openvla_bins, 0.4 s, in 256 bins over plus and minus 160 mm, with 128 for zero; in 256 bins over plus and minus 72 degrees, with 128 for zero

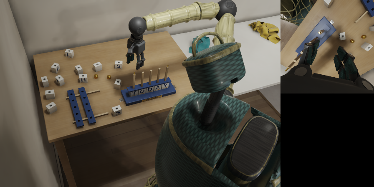R -28 -170 1427, -6 67 74, -75 -52 40, 57. Base. Camera 1178, 6 -66 -75

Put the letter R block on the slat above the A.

64 139 160 131 100 96 129 128 128 128
